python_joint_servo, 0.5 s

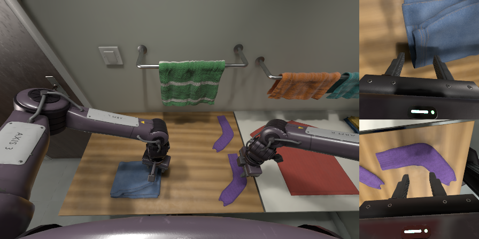R joints 79 64 -114 113 -60 -17 45, 358 -281 892, 0 0 -100, -100 0 0, 42. L joints 81 21 -119 100 -67 -16 157, 374 109 868, 0 14 -99, 21 97 14, 60. Torso joints 850. Base. Head 0 52. Camera 131 -2 1554, 61 0 -79, 0 -100 0
right.servo_j([1.378, 1.120, -1.981, 1.976, -1.055, -0.299, 0.792])
right.gripper.move(0.042)
left.servo_j([1.407, 0.373, -2.078, 1.747, -1.174, -0.280, 2.747])
left.gripper.move(0.060)
torso.move(0.850)
base.move(0.000, 0.000, 0.000)
head.move(0.002, 0.907)

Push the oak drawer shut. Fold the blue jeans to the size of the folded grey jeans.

right.servo_j([1.379, 1.121, -1.980, 1.976, -1.057, -0.298, 0.793])
left.servo_j([1.450, 0.475, -2.047, 1.850, -1.154, -0.262, 2.677])
head.move(0.002, 0.905)
